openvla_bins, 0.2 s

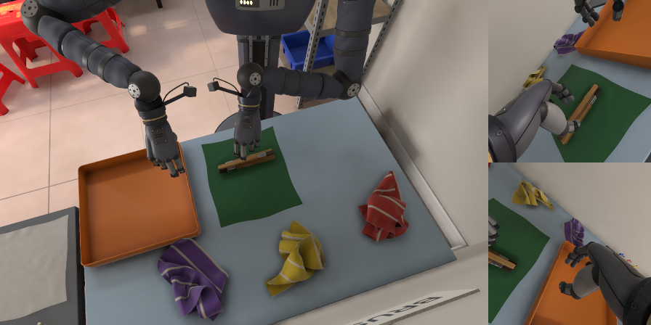R -187 -2 789, 3 46 89, 25 86 -45, 39, tips 15 20 124, 24 74 125, 6 74 125, -10 40 66, -21 39 60. L -4 -49 879, 3 45 89, 12 -89 45, 41, tips 15 -19 125, 24 -74 125, 6 -75 125, -10 -40 66, -22 -39 59. Base. Camera 847, -3 -45 -89

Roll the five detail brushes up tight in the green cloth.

112 120 145 128 126 125 105 128 128 128 128 128 128 128 128 128 128 128 128 128 128 128 126 126 128 128 134 140 107 128 128 128 128 128 128 128 128 128 128 128 128 128 128 128 128 128 128
